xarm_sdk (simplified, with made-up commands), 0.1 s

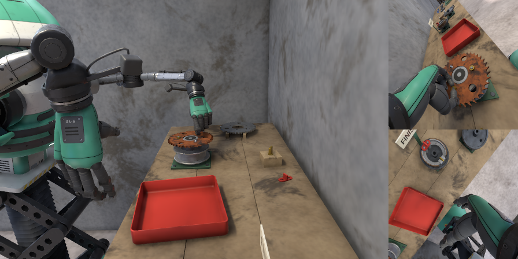R 451 -336 1046, 1 75 -67, -1 -67 -75, 96, tips 15 -12 123, 21 106 124, 4 106 125, -13 107 122, -28 104 102. L 569 168 910, 0 1 -100, -23 97 1, 2, tips 17 -34 106, 18 -58 108, 7 -43 69, -10 -40 61, -21 -40 55. Base. Camera 654 -775 1249, -10 94 -32, 99 8 -7
right.set_servo_cartesian([451.1, -336.1, 1045.5, -131.8, 0.2, -0.6])
right.set_gripper_position(850)
right.move_thumb(15.0, -12.1, 123.0)
right.move_index(21.1, 105.7, 124.2)
right.move_middle(4.0, 106.4, 125.3)
right.move_ring(-12.5, 106.7, 121.6)
right.move_little(-28.2, 104.4, 102.2)
left.set_servo_cartesian([568.9, 168.1, 910.0, 179.6, 0.2, -167.0])
left.set_gripper_position(17)
left.move_thumb(17.2, -33.9, 105.8)
left.move_index(18.4, -58.4, 108.4)
left.move_middle(6.5, -43.2, 68.5)
left.move_ring(-9.7, -40.1, 61.1)
left.move_little(-20.7, -39.8, 55.1)
base.move(0.0, 0.0, 0.0)

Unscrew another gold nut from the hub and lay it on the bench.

right.set_servo_cartesian([451.1, -336.1, 1045.4, -131.9, 0.2, -0.6])
right.move_thumb(14.9, -12.0, 123.1)
right.move_index(21.1, 105.6, 124.2)
right.move_ring(-12.6, 106.7, 121.6)
right.move_little(-28.2, 104.3, 102.2)
left.set_servo_cartesian([567.2, 169.2, 908.6, 180.0, -0.1, -141.5])
left.set_gripper_position(0)
left.move_thumb(18.4, -39.9, 102.8)
left.move_index(20.2, -49.3, 103.4)
left.move_middle(6.5, -43.2, 65.5)
left.move_ring(-9.7, -40.1, 58.1)
left.move_little(-20.7, -39.8, 53.1)
base.move(-0.2, 0.0, 0.0)
